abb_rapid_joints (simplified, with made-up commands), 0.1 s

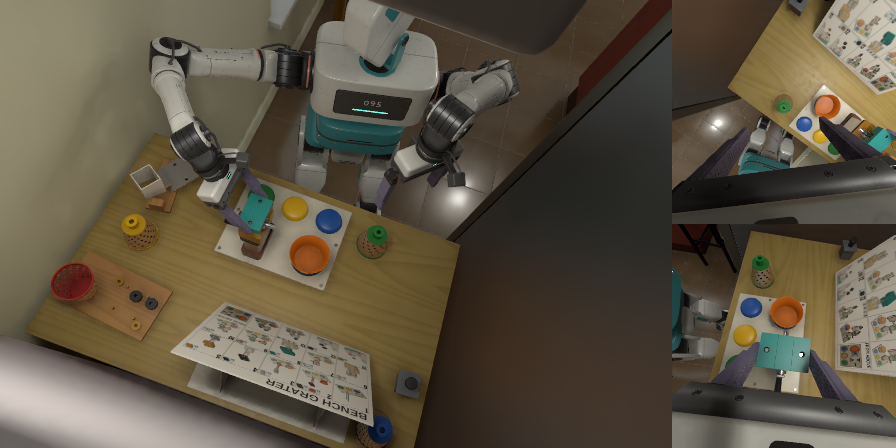R joints 134 62 -116 91 -50 84 134, 473 -279 200, 12 45 -88, 96 -28 -1, 87. L joints 143 0 -120 43 -35 112 -110, 461 60 359, 0 0 -100, 50 -87 0, 128. Torso joints 330. Base. Camera 923 -182 1171, -41 10 -91, -5 99 13
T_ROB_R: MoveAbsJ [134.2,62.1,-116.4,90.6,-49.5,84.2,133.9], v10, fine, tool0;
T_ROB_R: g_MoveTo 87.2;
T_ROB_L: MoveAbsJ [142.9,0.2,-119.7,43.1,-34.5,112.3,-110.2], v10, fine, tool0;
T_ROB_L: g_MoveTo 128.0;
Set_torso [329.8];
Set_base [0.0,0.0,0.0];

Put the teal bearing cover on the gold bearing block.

T_ROB_R: MoveAbsJ [134.0,62.3,-116.4,90.9,-49.7,84.0,133.9], v30, fine, tool0;
T_ROB_R: g_MoveTo 76.1;
Set_base [0.1,0.0,0.0];
